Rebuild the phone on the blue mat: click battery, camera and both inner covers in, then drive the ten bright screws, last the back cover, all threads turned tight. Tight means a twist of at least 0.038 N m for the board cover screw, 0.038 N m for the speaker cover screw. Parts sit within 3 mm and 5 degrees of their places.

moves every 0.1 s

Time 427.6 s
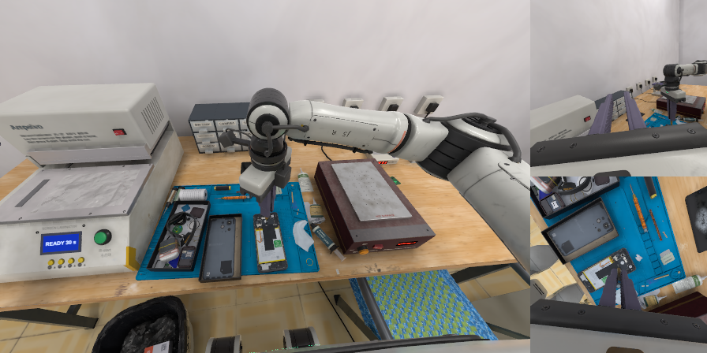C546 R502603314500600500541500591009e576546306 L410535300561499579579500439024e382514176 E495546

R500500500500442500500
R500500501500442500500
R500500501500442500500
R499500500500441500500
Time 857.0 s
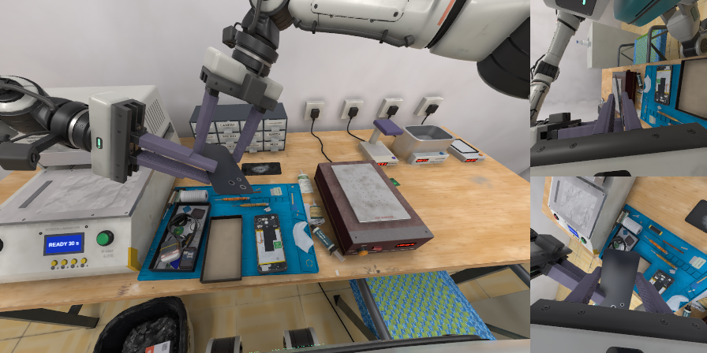C546 R476563321458587476577549541075e570510301 L477559306591542494458588477016e371536250 E495546

R500500500 L473488500
L469487498
L463488494
L455488486
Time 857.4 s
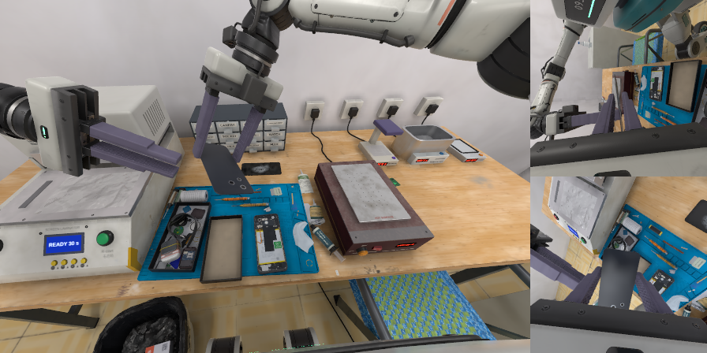C546 R476563321458587476577549541075e570510301 L461553304591542494458588477016e368537243 E495546

R503508497505492500500 L449488480
R509523493513477501500 L449489478
R513534490517467502500 L449490478
R514536490518464502500 L449490479
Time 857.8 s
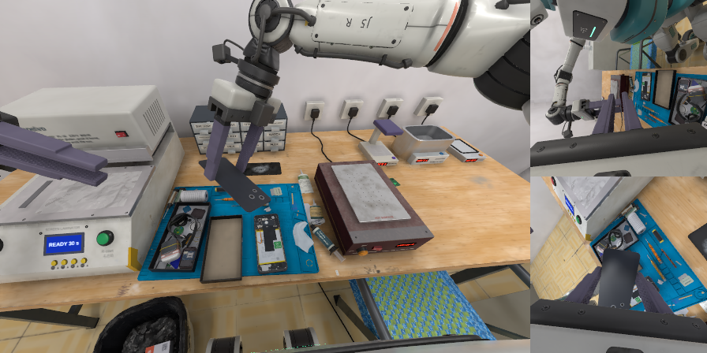C546 R480574318464591479554539574075e573514302 L438548294591542495458588477016e364538227 E495546

R515535489517463501500 L452490480
R515534489516463501500 L459492482
R514532490516463500500e506510502 L470494487
R514530490515462499500e503509502 L481496492
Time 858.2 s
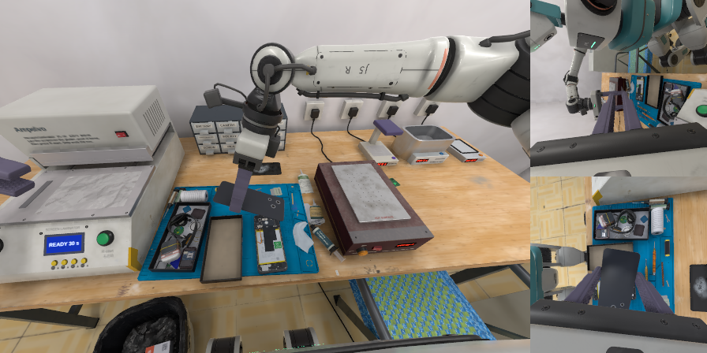C546 R486589313474595485503516599075e576520304 L422545287591542495458588477016e364539219 E495546

R514529489513462499500e503509502 L490498495
R514527489512462499500e502510502 L496500498
R515525489511461498500e503507501
R515523489511461497500
